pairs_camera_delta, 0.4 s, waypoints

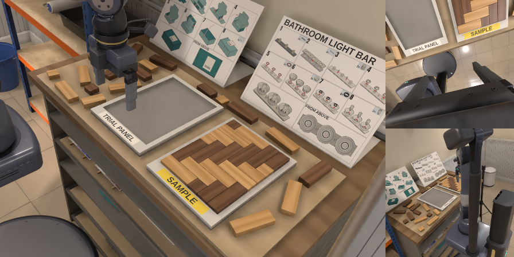R -173 -83 834, -8 76 65, 67 52 -52, 110. Base. Camera 741, 8 -76 -65

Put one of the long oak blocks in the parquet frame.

position x=+0 y=+0 z=+0 rotation rx=+0.0 ry=+0.0 rz=-0.1 | base forward=+10 left=-63 turn_left=+0.9
